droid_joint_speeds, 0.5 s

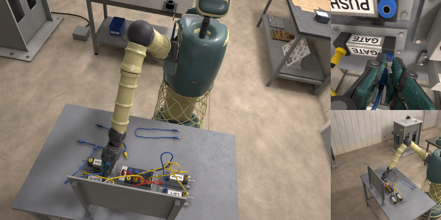R joints 139 11 -11 107 27 6 -24, 827 -447 102, 55 -20 -81, 34 94 0, 13. Torso joints 641. Base. Camera 1301 -244 1299, -61 5 -79, -6 99 11

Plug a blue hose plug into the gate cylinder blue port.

[-0.03, 0.02, 0.02, -0.01, -0.01, 0.03, 0.00, 0.94, 0.000, 0.000, 0.000, 0.000]
